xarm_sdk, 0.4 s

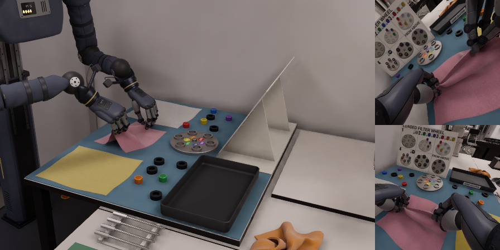R 441 52 70, -7 46 -89, 99 16 0, 0, tips 13 52 119, 22 47 123, 3 57 125, -13 48 122, -28 50 109. L 420 189 17, 0 -2 -100, -100 -10 1, 1, tips 16 -52 122, 21 -70 125, 4 -66 125, -12 -65 122, -28 -67 109. Base. Camera 1355 -915 670, -50 76 -41, 83 56 2
right.set_servo_cartesian([441.5, 52.1, 70.0, 180.0, -27.5, 99.0])
right.set_gripper_position(0)
right.move_thumb(13.3, 52.2, 119.3)
right.move_index(22.1, 46.8, 123.3)
right.move_middle(3.0, 56.6, 125.4)
right.move_ring(-12.7, 48.2, 121.7)
right.move_little(-27.5, 50.2, 109.2)
left.set_servo_cartesian([419.7, 188.6, 17.3, 179.7, -0.9, -84.4])
left.set_gripper_position(6)
left.move_thumb(15.8, -52.2, 122.3)
left.move_index(21.2, -70.0, 124.5)
left.move_middle(3.5, -65.8, 125.2)
left.move_ring(-12.4, -65.1, 122.0)
left.move_little(-27.8, -66.9, 109.4)
base.move(0.0, 0.0, 0.0)

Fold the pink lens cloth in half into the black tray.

right.set_servo_cartesian([441.7, 52.6, 71.5, 179.8, -26.5, 99.2])
right.move_thumb(19.2, 71.4, 107.1)
right.move_index(19.3, 34.2, 115.5)
right.move_middle(4.5, 45.4, 120.2)
right.move_ring(-12.7, 48.1, 121.7)
right.move_little(-27.4, 50.1, 109.2)
left.set_servo_cartesian([419.6, 188.2, 35.0, 179.7, -3.5, -83.0])
left.set_gripper_position(0)
left.move_thumb(15.7, -55.5, 120.6)
left.move_index(21.2, -69.4, 124.6)
left.move_middle(3.7, -63.4, 124.5)
left.move_ring(-12.4, -65.2, 122.0)
left.move_little(-27.7, -67.0, 109.4)
